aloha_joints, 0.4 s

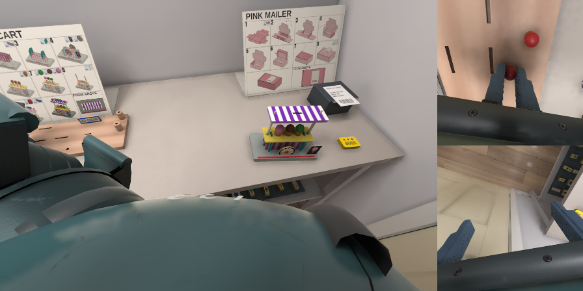R joints 151 70 -117 113 -60 111 -119, 331 -335 1143, 0 0 -100, 30 95 0, 110. L joints 109 125 -108 73 -100 85 -109, 77 737 837, 1 1 -100, -86 -51 -1, 16. Torso joints 357. Base. Head 31 53. Camera 93 38 1277, 52 31 -80, 51 -86 0
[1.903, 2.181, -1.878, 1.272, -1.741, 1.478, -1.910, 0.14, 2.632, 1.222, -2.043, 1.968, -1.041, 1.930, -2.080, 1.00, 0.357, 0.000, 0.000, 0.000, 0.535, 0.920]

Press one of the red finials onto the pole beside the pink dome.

[1.878, 2.242, -1.780, 1.579, -1.761, 1.599, -1.685, 0.00, 2.630, 1.224, -2.044, 1.972, -1.043, 1.928, -2.079, 1.00, 0.359, 0.000, 0.000, 0.000, 0.534, 0.918]
